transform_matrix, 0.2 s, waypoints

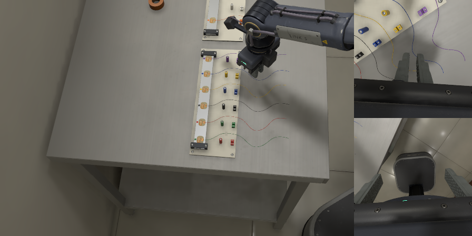R 445 -12 1065, 0 0 -100, 0 -100 0, 110. L 565 237 897, -1 0 -100, 28 -96 -1, 12. Camera 98 609 1898, 41 -11 -90, -48 -87 -12
right matrix: 1.000 0.000 -0.002 0.445 0.000 -1.000 -0.001 -0.012 -0.002 0.001 -1.000 1.065; gripper: 0.110
left matrix: 0.959 0.284 -0.010 0.565 0.284 -0.959 0.004 0.237 -0.008 -0.007 -1.000 0.897; gripper: 0.012

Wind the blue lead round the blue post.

right matrix: 1.000 0.000 -0.001 0.445 0.000 -1.000 -0.001 -0.012 -0.001 0.001 -1.000 1.065
left matrix: 0.924 0.383 0.001 0.567 0.383 -0.924 0.004 0.236 0.002 -0.003 -1.000 0.890
